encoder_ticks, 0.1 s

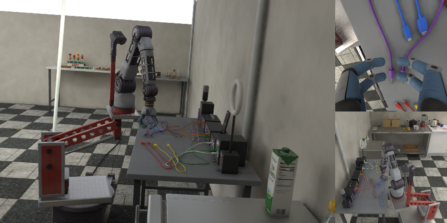R joints 73 25 138 -5 16 -42, 391 -356 836, -2 -3 -100, 89 -45 0, 22, tips 18 -19 131, 18 19 131, -18 19 131, -18 -19 130. Torso joints 389. Base. Camera -95 -2401 1420, 28 94 -21, 96 -27 7
2881,2335,3615,1991,2229,1575,22,18,-19,131,18,19,131,-18,19,131,-18,-19,130,389,0,0,2048

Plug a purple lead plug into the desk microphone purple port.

2903,2345,3613,2072,2209,1474,22,18,-19,130,18,19,131,-18,19,131,-18,-19,130,389,0,0,2048
